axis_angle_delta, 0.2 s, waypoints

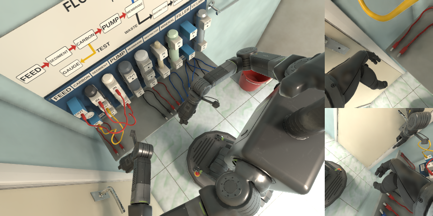R 302 27 66, -1 1 -100, 8 100 1, 20, tips 15 29 124, 24 64 126, 6 65 125, -10 40 66, -22 39 60. L 412 383 30, 2 0 -100, -47 -88 -1, 68, tips 15 -5 124, 24 -89 126, 6 -88 125, -10 -40 66, -21 -39 60. Base. Camera 151 279 972, 31 -23 -92, -79 -61 -11

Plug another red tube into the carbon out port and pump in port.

right position: 0.0 -0.2 -0.4; rotation: -0.33 -0.61 -0.72 0.7; gripper: 2.0; thumb: 0.0 0.0 0.0; index: 0.0 0.0 0.0; middle: 0.0 0.0 0.0; ring: 0.0 0.0 0.1; little: 0.0 0.0 0.0
left position: 2.7 0.3 -0.4; rotation: -0.04 0.79 -0.61 0.8; thumb: 0.0 0.0 0.0; index: 0.0 0.0 0.0; middle: 0.0 0.0 0.0; ring: 0.0 0.0 0.0; little: 0.0 0.0 0.0
base: 0.0 0.0 0.0
